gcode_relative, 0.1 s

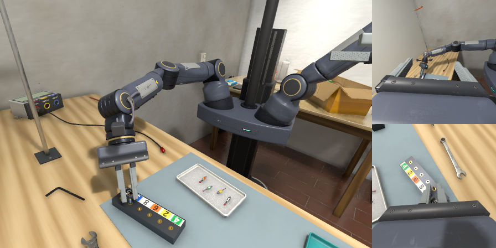R 779 -45 46, 36 53 -77, 83 -56 0, 14. L 457 279 389, 27 -96 -7, -92 -23 -32, 110. Camera 994 224 405, -77 -46 -45, -54 84 7

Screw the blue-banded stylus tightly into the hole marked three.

T1 G91 G1 X-0.5 Y0.3 Z-0.2 A0.1 B0.1 C0.4 S10.2
T2 G91 G1 X0.0 Y0.1 Z0.0
